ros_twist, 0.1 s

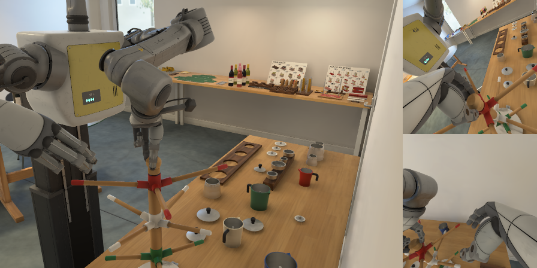R 463 -402 492, 5 64 -77, 100 -9 -1, 58, tips 13 14 134, 26 88 136, 7 88 135, -11 43 71. L 456 -170 396, 0 0 -100, 72 -70 0, 34, tips 14 -24 134, 26 -75 135, 6 -72 134, -11 -47 60. Base. Camera 905 -744 727, -45 83 -34, 87 48 2

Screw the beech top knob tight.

right_twist: {linear: {x: 0.003, y: -0.001, z: -0.001}, angular: {x: 0.00, y: 0.00, z: 0.00}}
right_gripper: {position: 0.058}
right_thumb: {thumb_x: 0.000, thumb_y: 0.000, thumb_z: 0.000}
right_index: {index_x: 0.000, index_y: 0.000, index_z: 0.000}
right_middle: {middle_x: 0.000, middle_y: 0.000, middle_z: 0.000}
right_ring: {ring_x: 0.000, ring_y: 0.000, ring_z: 0.000}
left_twist: {linear: {x: 0.003, y: -0.008, z: -0.001}, angular: {x: 0.00, y: 0.02, z: 2.04}}
left_gripper: {position: 0.036}
left_thumb: {thumb_x: -0.005, thumb_y: 0.026, thumb_z: -0.002}
left_index: {index_x: 0.001, index_y: -0.025, index_z: 0.001}
left_middle: {middle_x: 0.000, middle_y: -0.015, middle_z: 0.000}
left_ring: {ring_x: 0.000, ring_y: 0.000, ring_z: 0.000}
cmd_vel: {linear: {x: 0.000, y: 0.000}, angular: {z: 0.00}}
